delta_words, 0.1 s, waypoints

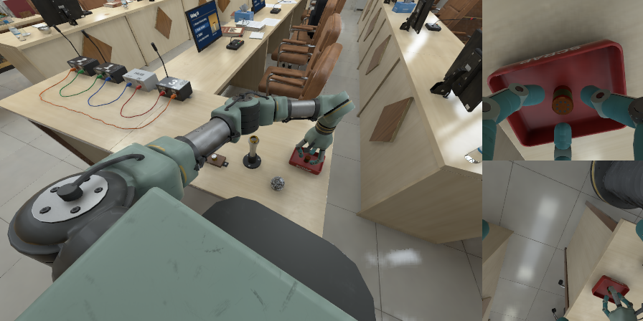R 478 215 51, 0 100 0, -86 0 52, 142, tips 0 -82 147, 71 41 147, -71 41 147. L 279 530 407, 0 100 0, -97 0 23, 40, tips 0 28 147, 25 -14 147, -24 -14 147. Base. Head 31 54. Camera 573, 0 81 59, 100 0 0

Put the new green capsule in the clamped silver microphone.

R right 0 tipaway 0 L left 19 up 53 away 1 tipaway 0 open 1t500500500i500500500m500500500 B500500500 E499500
